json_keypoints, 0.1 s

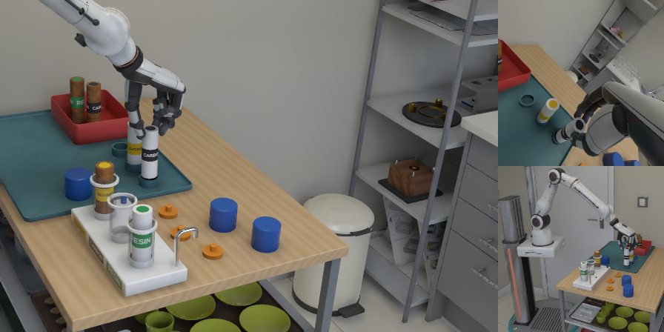R 698 -78 151, 1 0 -100, 100 -3 1, 29, tips 21 42 176, 34 92 178, 9 91 178, -14 57 90, -30 56 81. Base. Camera -385 -1318 915, 67 58 -46, 68 -73 8
{"arm": {"points": [697.5, -78.1, 270.8, 673.8, -76.8, 150.7, 722.6, -78.4, 151.0], "thumb": [21.3, 41.5, 176.3], "index": [34.0, 91.8, 178.0], "middle": [8.8, 91.5, 177.6], "ring": [-14.0, 57.2, 89.7], "little": [-30.0, 56.4, 80.7]}, "base": [0.0, 0.0, 0.000]}

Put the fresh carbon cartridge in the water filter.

{"arm": {"points": [679.4, -91.5, 309.0, 663.0, -90.0, 189.0, 696.9, -92.3, 189.1], "thumb": [22.1, 52.7, 173.7], "index": [33.1, 86.3, 176.6], "middle": [8.8, 85.3, 175.7], "ring": [-14.0, 57.7, 85.7], "little": [-29.0, 57.1, 78.3]}, "base": [0.1, 0.0, 0.000]}
